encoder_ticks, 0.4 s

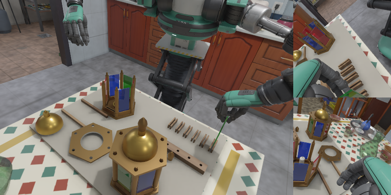R joints 44 99 -36 116 117 -46 -10, 453 -311 246, -2 27 -96, 89 44 10, 30, tips 15 24 124, 21 69 126, 4 69 125, -12 70 122, -28 72 109. L joints 86 59 -81 76 122 -84 -88, 509 294 145, 0 0 -100, 19 98 0, 0, tips 15 -40 124, 23 -53 125, 6 -54 125, -10 -40 61, -21 -40 55. Torso joints 229. Base. Camera 1015 194 515, -75 -28 -60, -41 91 10
2550,3172,1639,3373,3382,1521,1939,30,15,24,124,21,69,126,4,69,125,-12,70,122,-28,72,109,3021,2725,1126,2914,3430,1093,1044,0,15,-40,124,23,-53,125,6,-54,125,-10,-40,61,-21,-40,55,229,0,0,2048

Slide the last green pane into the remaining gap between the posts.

2550,3171,1639,3372,3382,1521,1939,30,15,25,124,21,69,126,4,69,125,-12,71,122,-28,72,109,3064,2728,1158,2977,3425,1106,1204,0,17,-56,118,21,-45,122,5,-46,121,-9,-41,57,-21,-41,52,229,0,0,2048
